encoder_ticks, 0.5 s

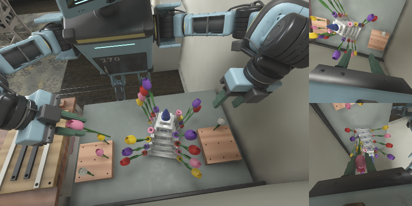R joints 131 27 -79 73 -58 92 148, 535 -77 483, -9 48 -87, -99 2 12, 27. L joints 143 48 -93 75 115 -111 31, 518 336 483, -6 -16 -99, 2 99 -16, 52. Torso joints 432. Base. Camera 719 117 853, -53 3 -85, 12 99 -3
3536,2353,1154,2884,1390,3100,3732,27,3673,2597,986,2901,3353,790,2405,52,432,0,0,2048

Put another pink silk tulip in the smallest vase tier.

3534,2199,1186,2737,1421,3068,3709,26,3672,2595,986,2900,3353,789,2406,52,432,0,0,2048
